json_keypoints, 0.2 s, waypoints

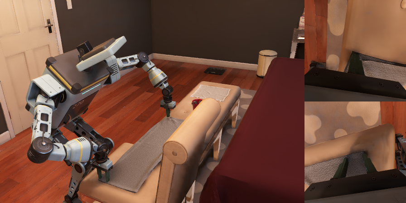R 413 -234 493, -1 1 -100, -100 5 1, 44. L 414 596 490, 1 0 -100, 100 1 1, 0. Camera 1291 -1218 1546, -44 79 -42, 88 47 -4
{"right": {"points": [413.5, -235.2, 612.9, 444.7, -235.8, 492.7, 380.7, -232.8, 493.1]}, "left": {"points": [413.2, 595.9, 609.5, 424.3, 595.9, 489.6, 404.3, 595.8, 489.4]}}

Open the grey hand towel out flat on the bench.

{"right": {"points": [413.4, -235.9, 603.6, 444.8, -235.8, 483.4, 380.7, -232.9, 483.8]}, "left": {"points": [413.1, 595.9, 609.0, 424.2, 595.9, 489.1, 404.2, 595.8, 488.9]}}
